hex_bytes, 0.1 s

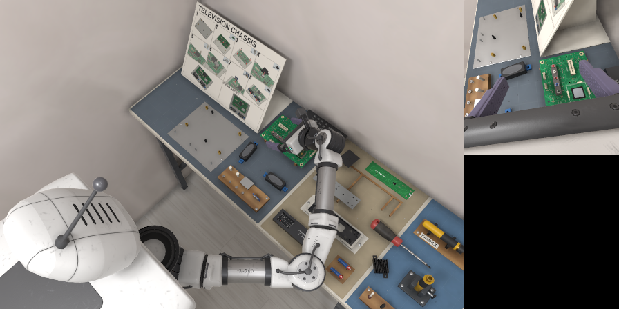R 46 1163 723, -56 61 56, 71 0 71, 110. Base. Camera 1282, -9 87 49, 99 10 0

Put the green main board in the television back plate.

78284B8607FF80F7FD561800800800
